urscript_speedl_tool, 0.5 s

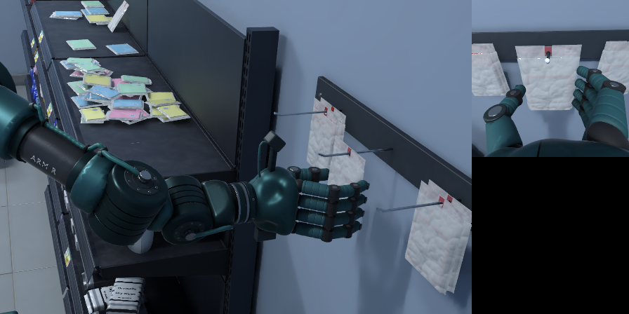R 188 445 815, 94 0 35, 35 0 -94, 85, tips 0 -53 144, 35 49 146, 12 49 146, -12 49 146, -35 49 146. Camera 643, 3 44 90, 100 -7 0

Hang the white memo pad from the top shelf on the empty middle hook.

speedl(in_tool([-0.002, -0.002, 0.011, 0.00, 0.00, 0.00]), a=5)
rq_move(83)
set_thumb([0.000, -0.028, 0.000])
set_index([0.000, 0.013, 0.001])
set_middle([0.000, 0.010, 0.001])
set_ring([0.000, 0.011, 0.001])
set_little([0.000, 0.012, 0.001])
